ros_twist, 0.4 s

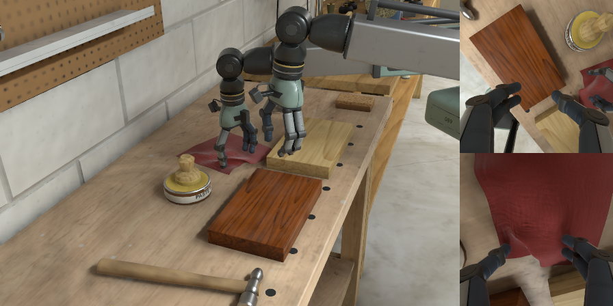R 608 -430 23, -2 -1 -100, -87 -49 2, 81, tips 0 -50 146, 12 48 147, -12 49 147. L 590 -215 154, 11 -7 -99, 17 -98 8, 48, tips 0 33 146, 12 -32 147, -12 -32 147. Camera 969 613 615, -28 -84 -47, -94 34 -5

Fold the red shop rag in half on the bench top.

right_twist: {linear: {x: -0.001, y: 0.001, z: -0.001}, angular: {x: 0.01, y: 0.00, z: 0.02}}
right_gripper: {position: 0.082}
right_thumb: {thumb_x: 0.000, thumb_y: 0.000, thumb_z: 0.000}
right_index: {index_x: 0.000, index_y: 0.000, index_z: 0.000}
right_middle: {middle_x: 0.000, middle_y: 0.000, middle_z: 0.000}
left_twist: {linear: {x: 0.000, y: 0.000, z: 0.000}, angular: {x: 0.00, y: 0.00, z: 0.00}}
left_gripper: {position: 0.048}
left_thumb: {thumb_x: 0.000, thumb_y: 0.000, thumb_z: 0.000}
left_index: {index_x: 0.000, index_y: 0.000, index_z: 0.000}
left_middle: {middle_x: 0.000, middle_y: 0.000, middle_z: 0.000}
